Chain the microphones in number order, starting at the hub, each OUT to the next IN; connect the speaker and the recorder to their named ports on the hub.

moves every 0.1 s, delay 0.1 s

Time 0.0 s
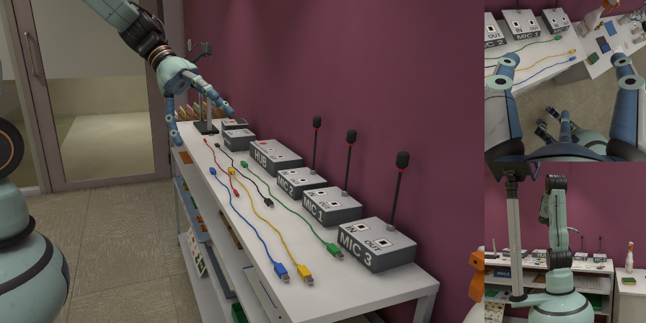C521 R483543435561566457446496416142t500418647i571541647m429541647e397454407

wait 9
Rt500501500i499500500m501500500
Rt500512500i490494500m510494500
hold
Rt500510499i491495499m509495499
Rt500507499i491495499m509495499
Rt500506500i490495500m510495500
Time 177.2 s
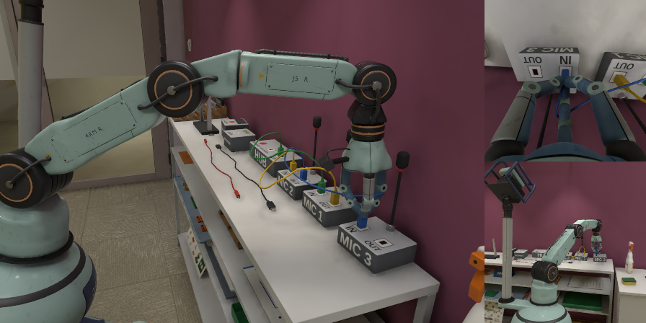C521 R563584410507600498515501599000t500491647i506503645m492503646e473527420

R502500499t500488500i512508501m490507500
R501499499t500486501i515510502m487509501
R500498499t500486502i515510502m485510502
R499497501t500496501i506504502m489507502
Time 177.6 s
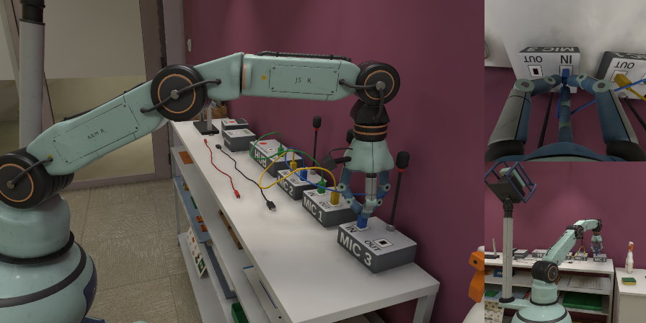C521 R563584409506600498515501599017t500481646i514508645m487507645e474528420

R492491504
R484482507t500502500i498499500
R475472511m498501501
R469468515501501500500m501499501
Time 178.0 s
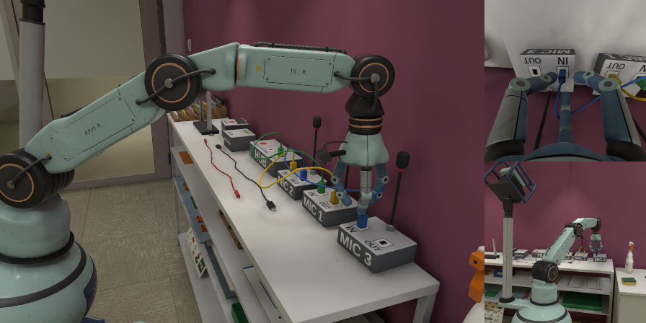C521 R560580411506600498515501599033t500477647i520512647m477514647e470522421

R466472525504505500500m504497500
R469481532507508499500m505497499
R482490522
R494497507
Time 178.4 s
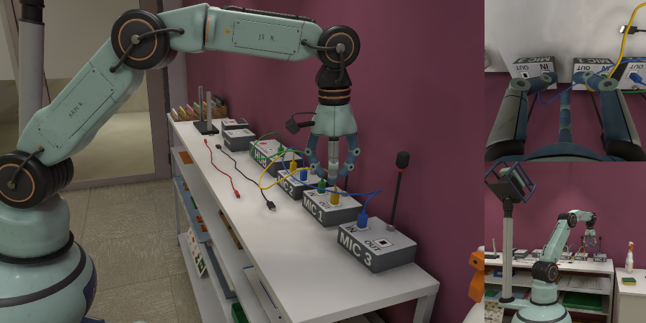C521 R546569421508600503521495598030t500477647i519511647m479512647e455504426

R500501500501500501500
hold
hold
R489497520504504500500
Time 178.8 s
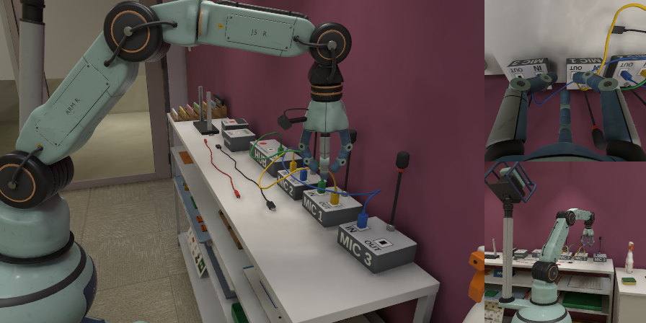C521 R545568423507600505522494597029t500477647i519511647m481511646e454502426

R477494539507509499500
R471492546508510499500
R471494546509510499500
R474495545510509500500
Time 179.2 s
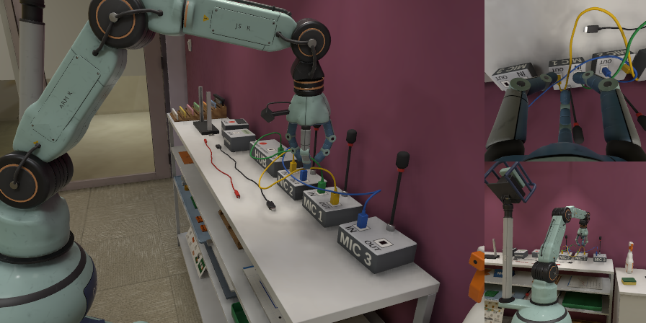C521 R537566437509599512532485594029t500477647i519511647m481511646e445496430

R474495546510509500500
R474496546509509501500
R474497547509509501500
R476498548510509501500
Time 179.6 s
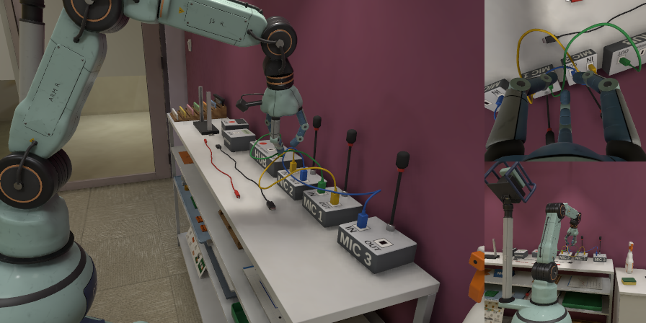C521 R525564458513596524545473585029t500477647i519511647m481511646e433489433

R477499547510509501500
R478499548510509502500
R478500549510509502500
R478500548510509502500
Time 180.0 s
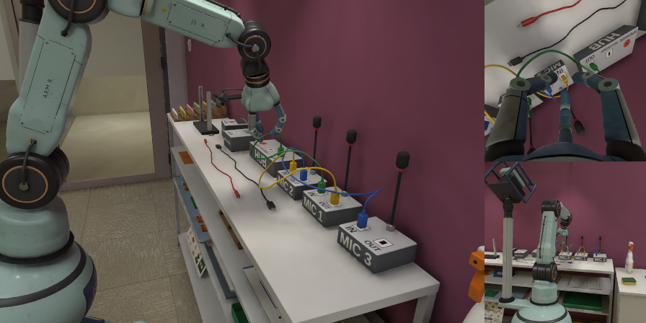C521 R515563479515592536556462573029t500477647i519511647m481511646e425485435

R478500547510508503500
R478500549510508503500
R479501549510508503500
R478501549511508503500
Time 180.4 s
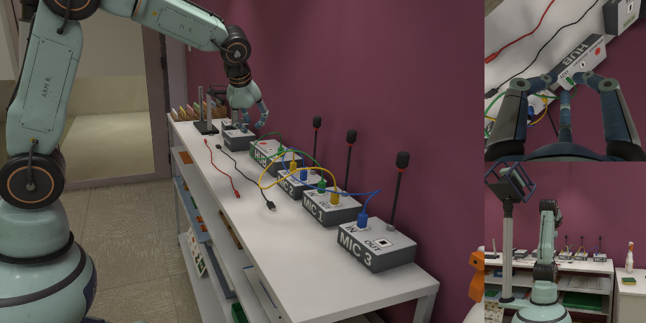C521 R506563501518587546567455559028t500477647i519511647m481511646e420484436

R478500549511508503500
R478500549510508504500
R479501549510507504500
R479501548511507504500
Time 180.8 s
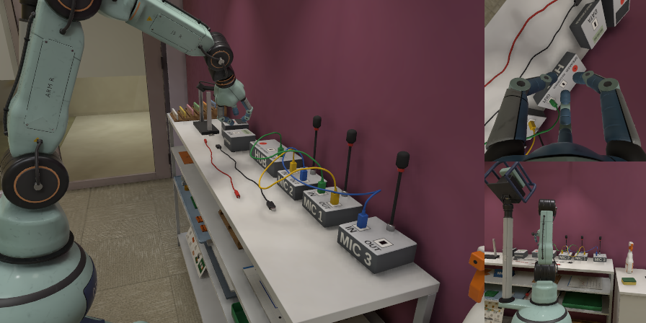C521 R497563523520580556576451543028t500477647i519511647m481511646e419484438

R478501548511507504500
R478500549510507504500
R478502550510507505500
R479506549511506505500
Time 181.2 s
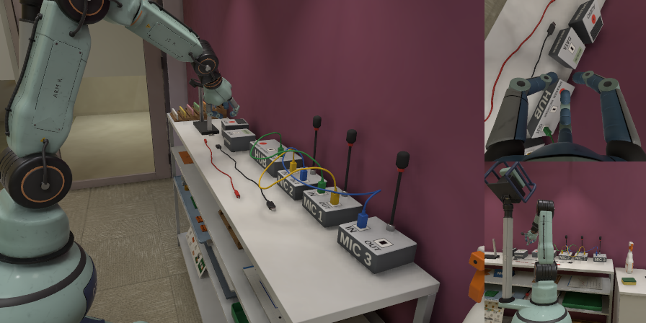C521 R487563544522572565583450527028t500477647i519511647m481511646e420485443

R480511544511505504500
R486515529508504503500
R493516514505503503500
R497516506504502502500
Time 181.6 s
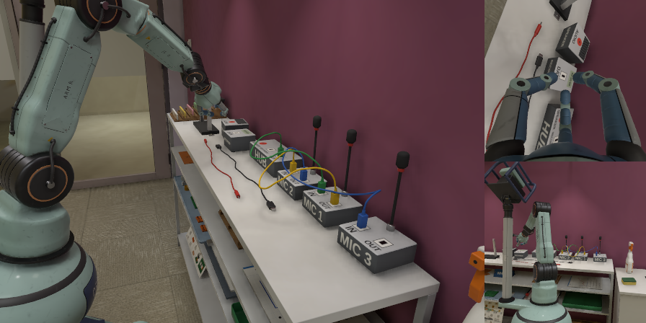C521 R479568562524564573587453513028t500477647i519511647m481511646e422488451

R497516505504502501500
R497516505503502502500
R497517504503501502500
R497520502504501502500
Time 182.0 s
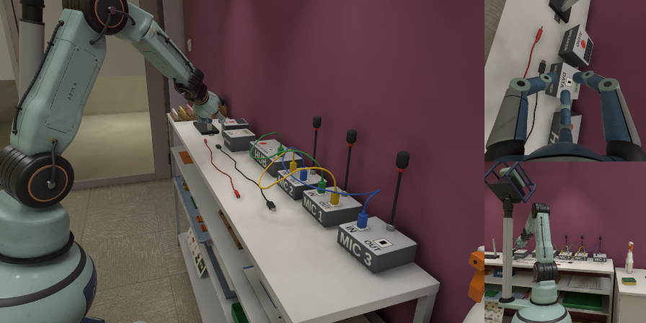C521 R478575565524561576589455507028t500477647i519511647m481511646e424490455

R498523499504502502500
R500524497504502502500
R500524497503502502500
R500521497
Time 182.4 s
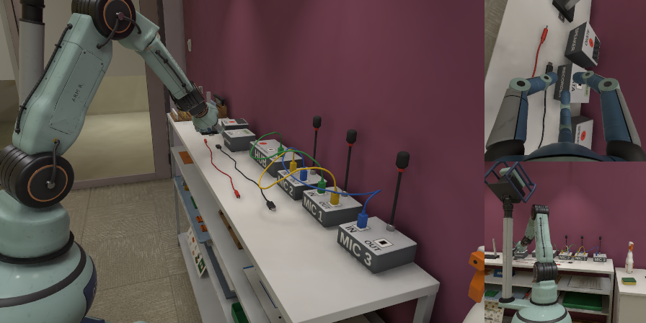C521 R477584565524557578591458503028t500477647i519511647m481511646e427493459

R499518498
R500511499
R500506499
hold
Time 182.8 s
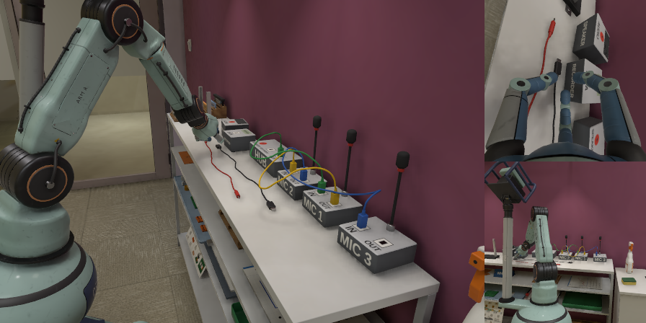C521 R477592564525556579591458501028t500477647i519511647m481511646e430495462

hold
hold
R502505510501500500500
R503509519
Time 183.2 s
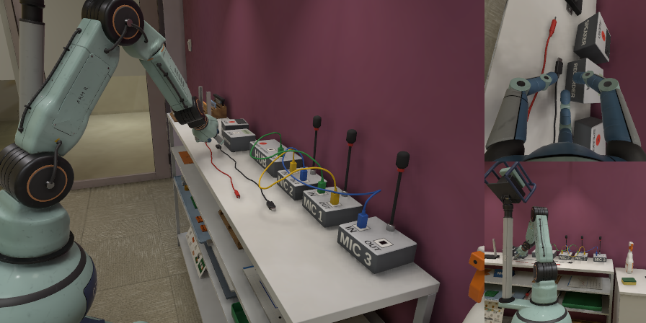C521 R477592564525556579591458501028t500477647i519511647m481511646e430495462

R504512523
R504512520
R504512514
R503512509
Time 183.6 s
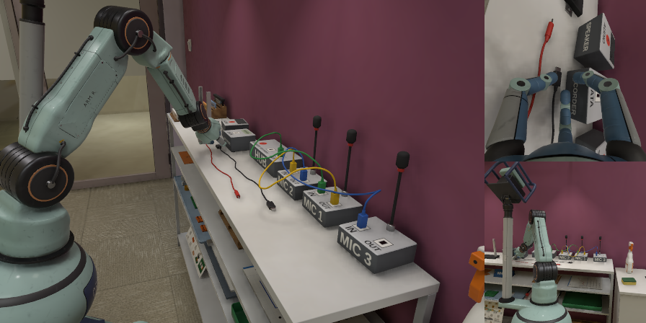C521 R479598573524556579591459501028t500477647i519511647m481511646e433501469

R502512507
R501510505
R501507503
hold
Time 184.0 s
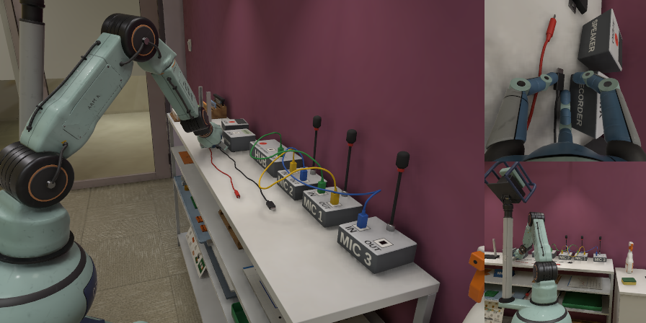C521 R479602576525555580591458501027t500479646i519511647m481512646e435505473

hold
hold
Rt500504500i496497500m503497500
hold
Rt500501500i496497500m499500500
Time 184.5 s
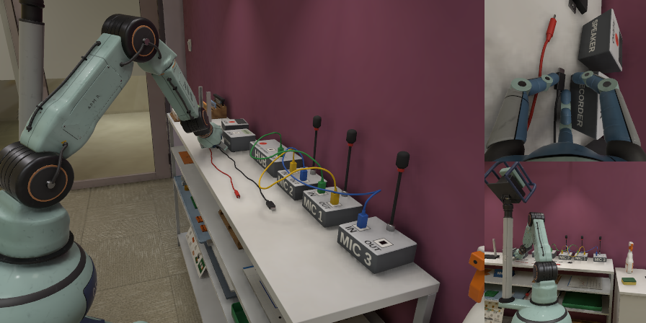C521 R479602576525555580591459501024t500481646i518510647m483511646e435505473

R500501500t500497501i496498500
Rt500501500i497499499m503497499
Rt500505498i493496496m508493497
Rt500509496i490494493m512491494
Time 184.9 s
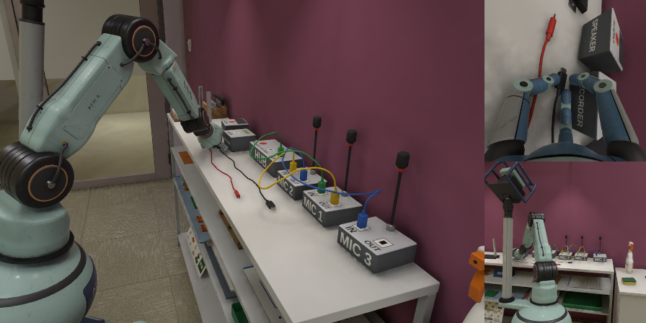C521 R480602576525555580591458501019t500482646i513508646m484511646e435505473

Rt500507497i493496496m509493496
Rt500504498i500500501m504495498
R500501500t500503499i504503503m501495499
hold
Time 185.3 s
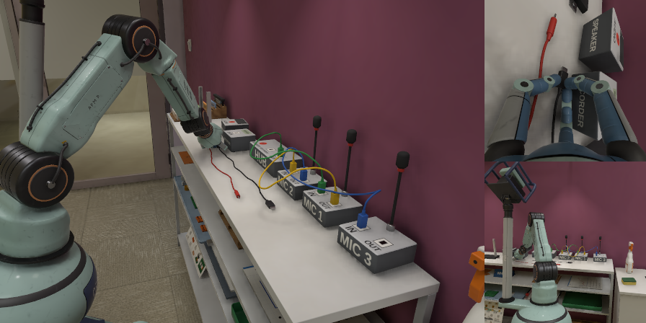C521 R480602576525555579591459501012t500484645i507504643m487511646e435505473

R500502500i502501501
Ri500499500m504494498
Rt500504499i498499499m506493497
Rt500505498i497498498m507492496
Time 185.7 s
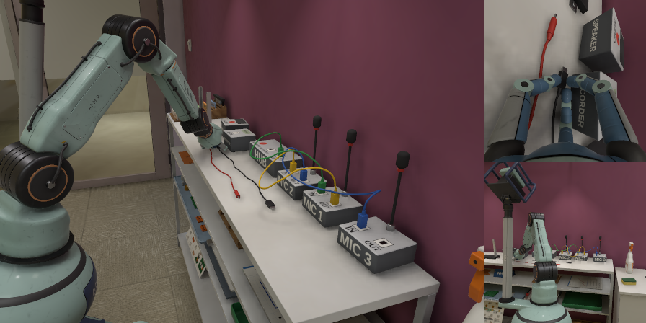C521 R479603576525555580591459501014t500484645i509505644m485511646e435505474

Rt500506498i496498498m508491495
Rt500507497i496498497m509491494
Rm509490494
R501499500
R500495500
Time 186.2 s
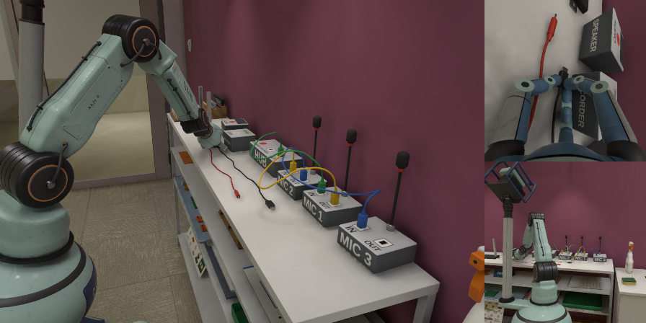C521 R479603576525555580591459501009t500485645i505503641m487511646e435505474

R499490500t500506497i501500501m506491496
R497486499t500503499i505503503m502493498
R496485499t500502500i506503504m500494499
R496487499t500503499
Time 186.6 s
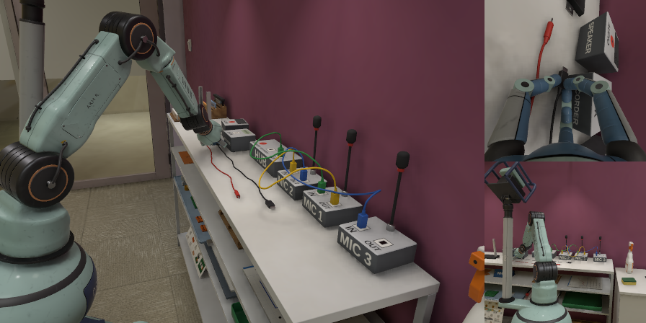C521 R479599576525555579591459501010t500484646i506503642m486510646e434503472

R497490499i502501501
Rm503496498
R500499500
hold
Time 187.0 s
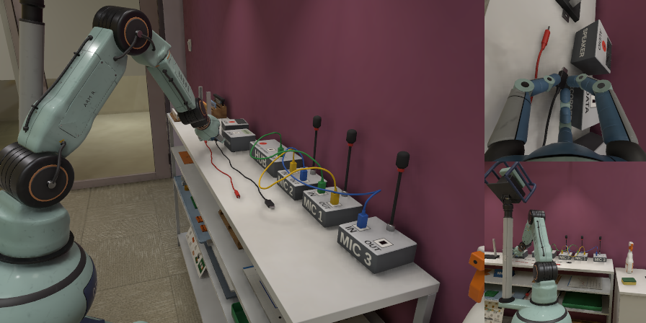C521 R477595575525555579591458501015t500483646i510506644m484509646e432501470

hold
R505490495503495498500t500505498i498499499m506495497
R509480490506490497500t500506497i497499498m507495496
R512475484506485497500t500507497i497498498m508494496
R514475481504482497500i498499499m507494497
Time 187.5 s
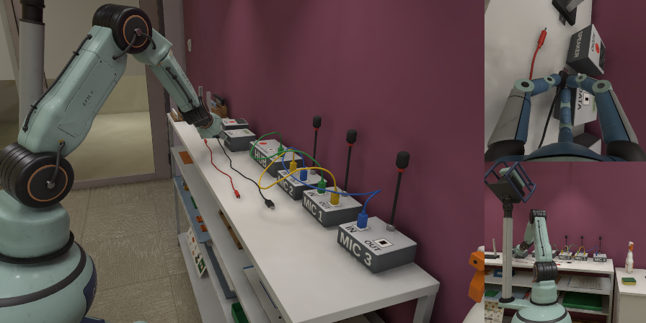C521 R479590573520551583590456505013t500483646i509505643m485510646e433500467

R517477480501482497500t500508497i497498499m508492496
R518481480497482497500t500509496i496497498m509490495
R518485480493483496500t500510495i494497497m511489493
R518488480491484496500t500509496i498499499m509490494
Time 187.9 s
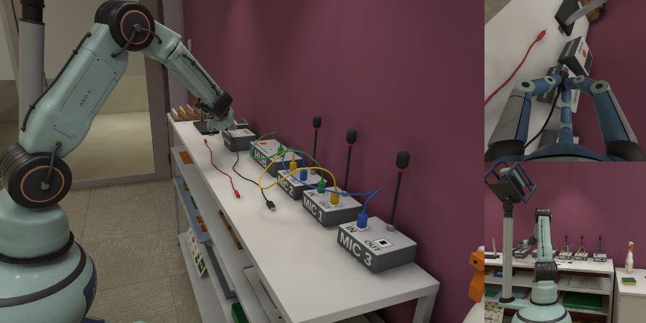C521 R485580565500550587583452528010t500484646i505503642m486510646e437498460

R518491482489486495500t500507497i501501501m506491496
R517494483486488495500t500505498i504502503m504491497
R515496485485490494500
R515495485484492493500t500507497i501501501m505491496
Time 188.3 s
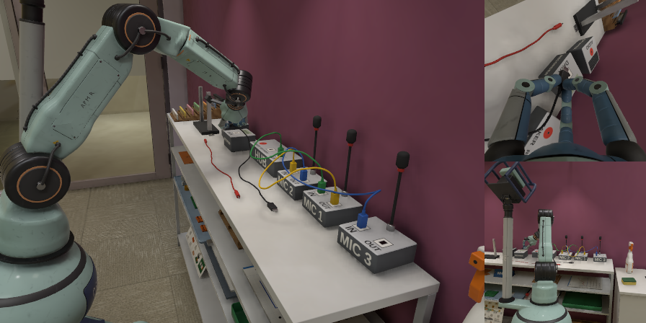C521 R493576556486564576572454552009t500484646i504502641m487510646e441500458

R514496486483494493500t500509496i498499499m508490495
R512497487483495493500t500510495i496498497m510489494
R511497488483497493500t500511494i495497496m512488492
R512496489483498492500t500510495i498499498m509489494
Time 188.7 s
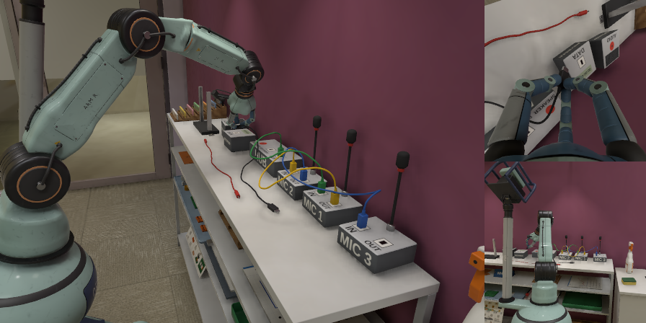C521 R499575549487582556561462570008t500484646i504502642m486510646e442502460

R512497489483499492500t500511495i498499499m510488493
R511498489483501491500t500512494i497498498m512486491
R510498490483502491500t500513493i496498497m514485490
R510499490483502491500i497498498
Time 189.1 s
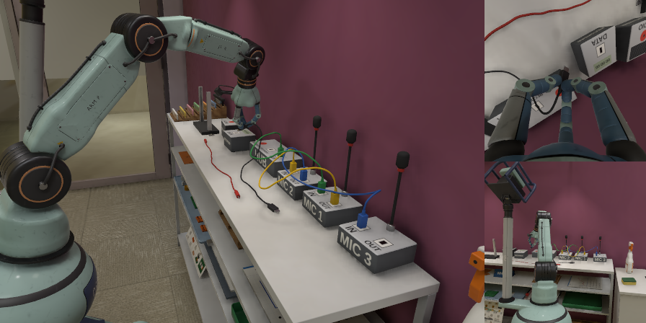C521 R504574543497594533557474578005t500485646i501500639m487511646e443505464

R510500491484503490500t500514493i497498499m514484490
R510500491484504490500
R509500491485505490500m516488490
R509501492485505489500t500510495i499499499m514489490
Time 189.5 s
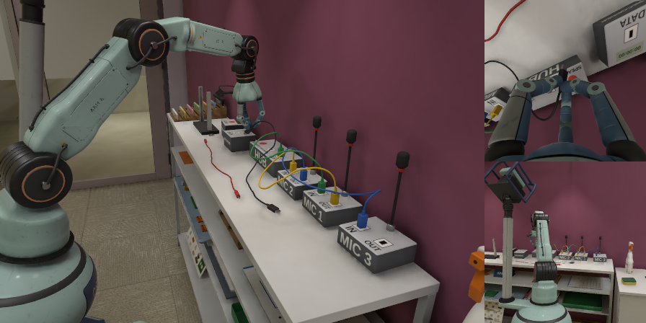C521 R509574538511599509558486580003t500487645i499500639m488509646e442508470

R509503492485506489500t500512494i497498498m516488489
R509503493486506489500i498498498
R509504493486506489500t500510495i499499499m512488491
R509505494486506488500t500511495i498498499m513487490
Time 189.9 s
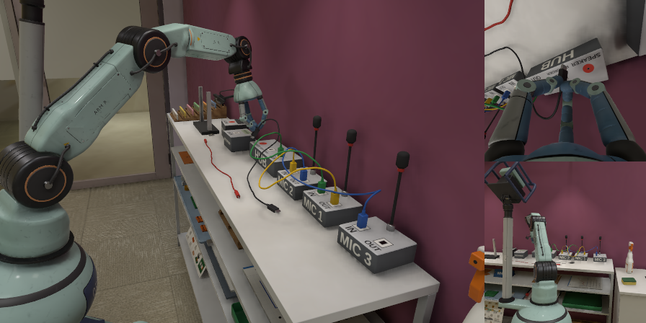C521 R514575534527595486563494577002t500488645i499500639m491511646e441512476

R509506495487506487500t500509496i500499500m511488492
R509506495488506487500t500510495i498498499m513488491
R511506496489505489500t500508496i501500501m509489493
R514506498492504491500t500505497i503501502m507491494
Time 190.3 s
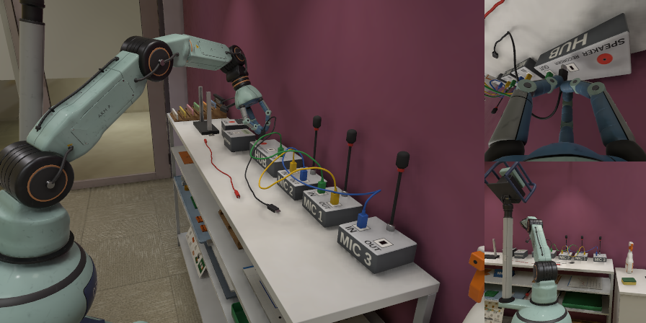C521 R518576530541584465569496572002t500488645i499501639m491511646e441518483

R516506500495502494500t500504498i505502503m505492495
R515505502498501498500m505492496
R510503503t500501500i506503504m502494498
R505502502t500502499i504502502m503494497
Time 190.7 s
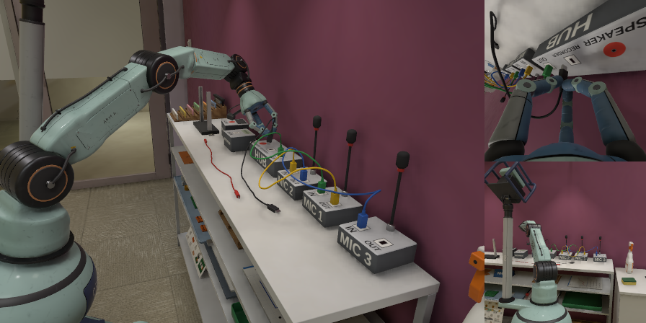C521 R525579530546577456572496569004t500488645i503502641m490511646e444527488

Ri502501501m504494497
Rt500504499i500499500m505494497
Ri499499500m506495497
hold
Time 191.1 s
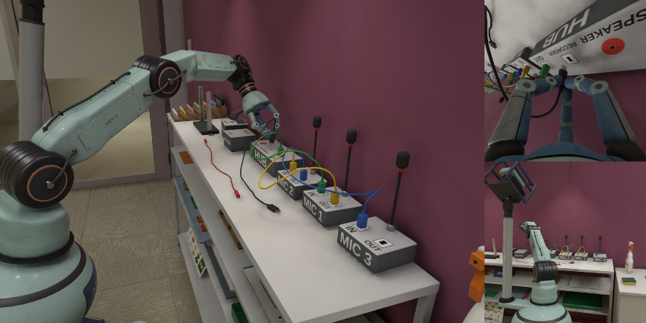C521 R526579530546577456572496569007t500487645i506504643m489510646e445529489

hold
Rm505495497
Rt500502499i502501501m504495498
R500500500500499499500i503502502m502496499
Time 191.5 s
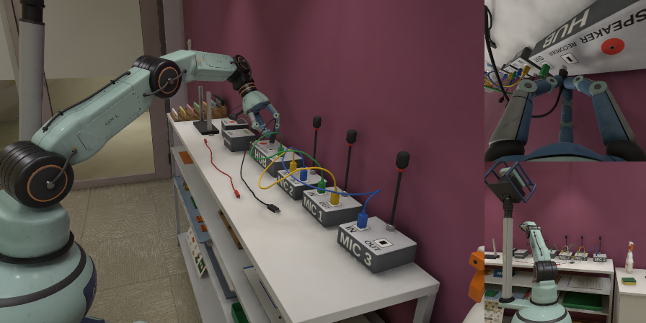C521 R526579531546577456572496569006t500488646i505503643m489511646e445529489

R499499500502496497500
R497498499504493494500t500501500
R495498498505492492500t500502500m504497498
R494499499505491492500
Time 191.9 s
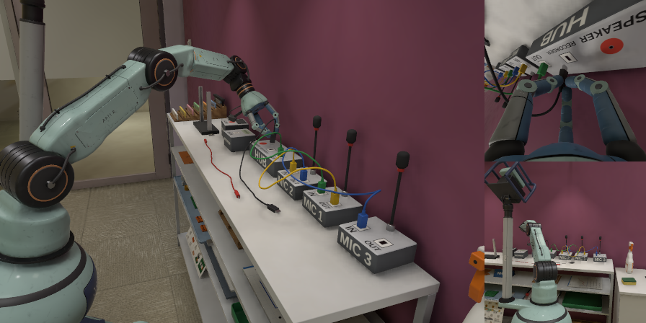C521 R526579531552576461568491573008t500488646i508505645m488510647e442522485

R496499500504492494500
R497499500503494495500t500501499m503497498
R498500500502496497500m502497499
Ri501501501
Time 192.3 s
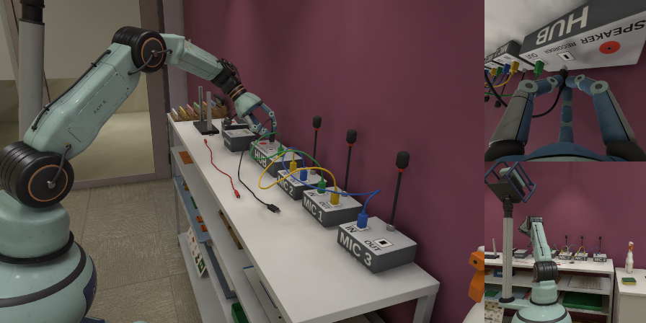C521 R524578531564572472557480579008t500488646i508505645m489510647e438511479

Rt500501500i502501501m501497499
Rt500500501
hold
hold
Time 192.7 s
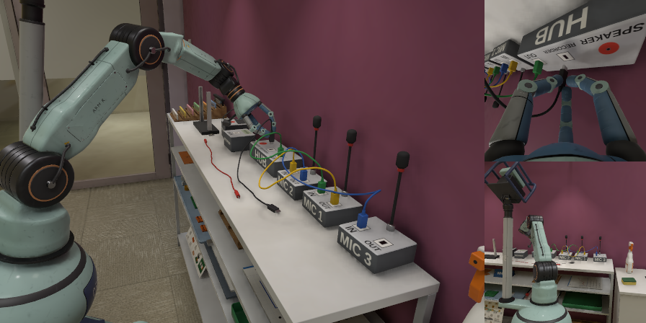C521 R524578531565572474556479580010t500487646i509505646m488510647e437510478

Rt500501499m501498499
hold
hold
hold
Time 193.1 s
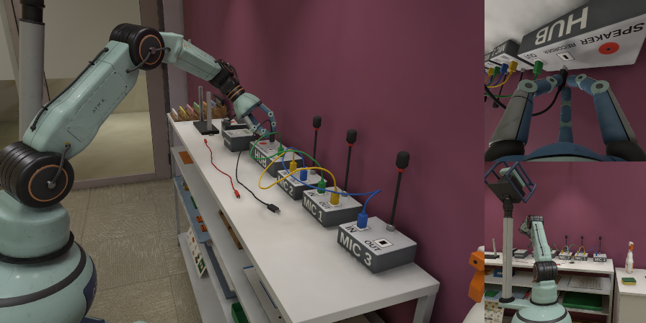C521 R524578531565572474556479580011t500486647i510506646m487509647e437510478

hold
hold
hold
hold
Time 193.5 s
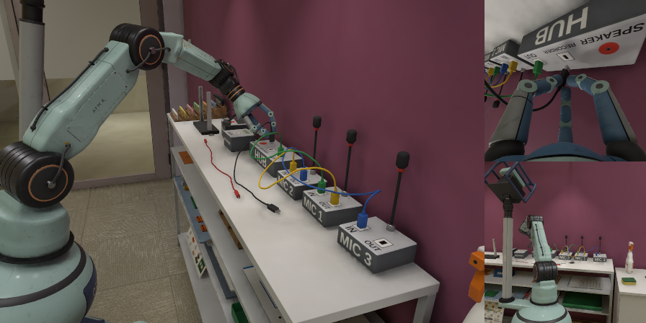C521 R524578531565572474556479580011t500487646i510506646m487509647e437510478

R497500500503498506500
R494501500506497512500
R492500499508496515500
R492501500509496516500
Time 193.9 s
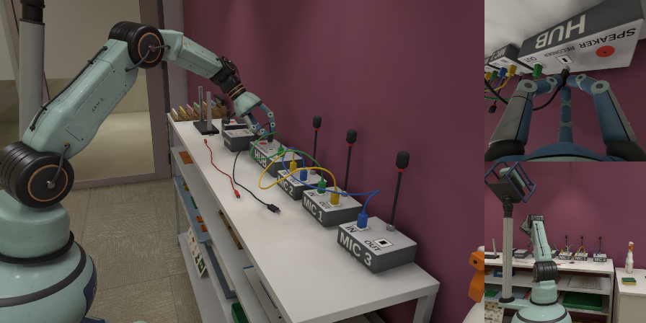C521 R522579531559578478556480580011t500487646i510506646m487509647e437509476

R492502500510495516500
R492501500510495515500
R492501499511495514500
R491502500512494514500
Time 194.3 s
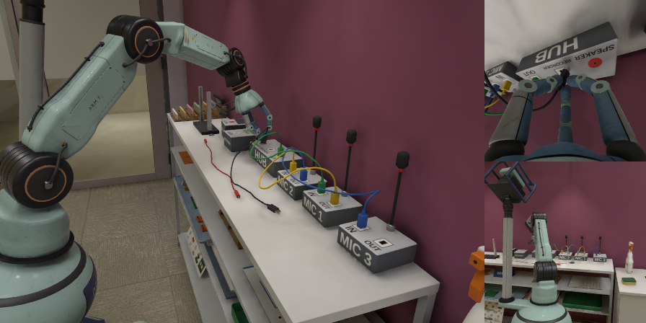C521 R518580531540591494555481582011t500487646i510506646m487509647e439505470

R491503499512494514500
R491503499513495513500
R491503500514495512500
R490503500514495512500
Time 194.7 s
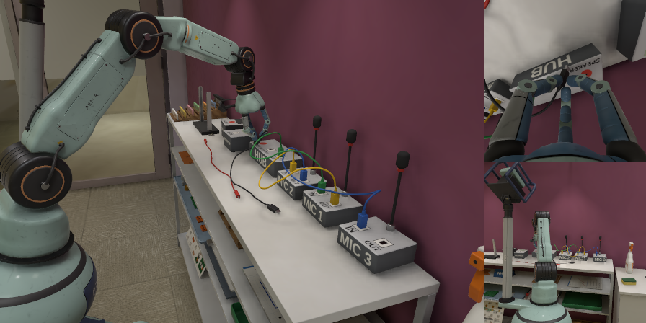C521 R514581532521597514552476582011t500487646i510506646m487509647e440502464

R490504500515496511500
R490504501516497510500
R490504501517498509500
R489504501517499508500m501498499
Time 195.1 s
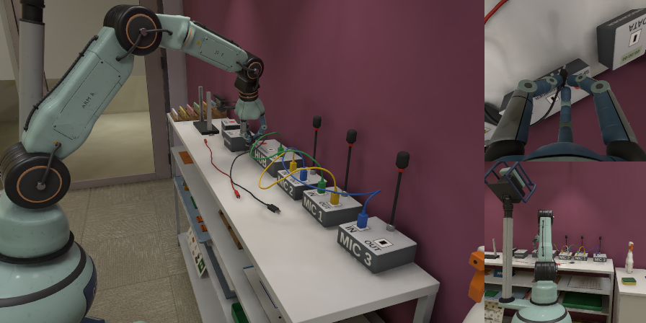C521 R509583533504593537551466579011t500487646i510506646m487509647e441500458

R488505501518501507500
R487506502518502507500
R487506503517504506500
R487507504517506504500
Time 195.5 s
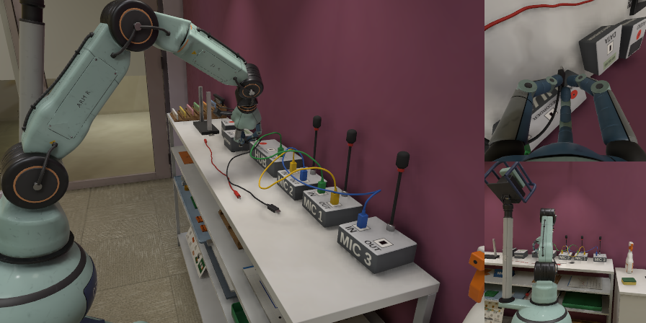C521 R503585534495580560556452568011t500487646i510506646m487509647e441498453

R485508504517508503500
R484508506516510501500
R484509509514512499500
R484510510512513498500
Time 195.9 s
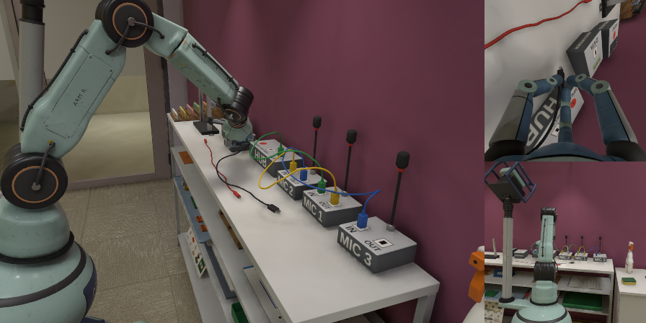C521 R497587537501562578565440547011t500487646i510506646m487508647e439496450

R487509509507512497500
R490508507503510497500
R491507507502508497500
R492508506501507497500
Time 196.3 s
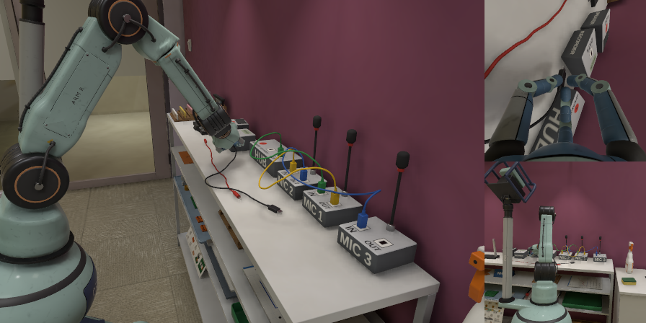C521 R492591541517553583569433528011t500487646i510506646m487508647e436494452

R492509506500506498500
R493510505499504499500
R495512504499502499500
R497513502
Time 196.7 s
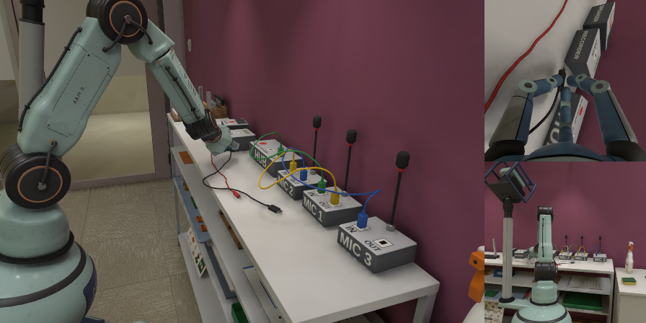C521 R489595544526552581569431522011t500487646i510506646m487508647e435495454

R499512501
R500510500
R500506500
R500503500
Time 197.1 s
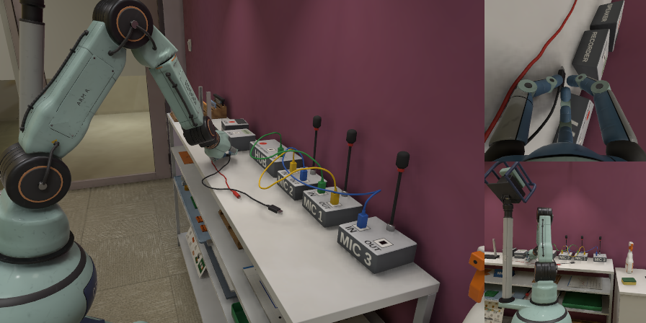C521 R488600544527552581568430522011t500487646i510506646m487508647e437497457

hold
hold
hold
Rm501499500
Rt500499500m499500500
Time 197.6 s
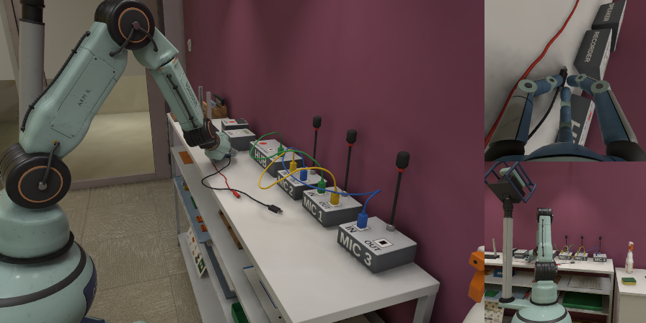C521 R488601544527552581568430522011t500487646i510506646m487508647e437497457

Rt500498500i502501500m498501500
Rt500495500i504502500m496502500
Rt500493500i508505500m495503500
Rt500493500
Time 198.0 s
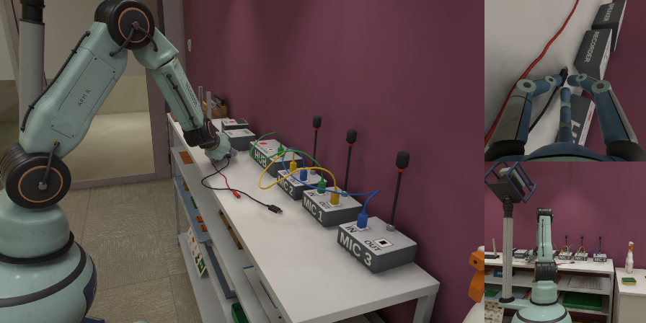C521 R488601544527552581568430522014t500484646i511506646m485509647e437497457

Rt500494500i505503501
Rt500495501m499500500
Rt500495501i502501501
Rt500495501
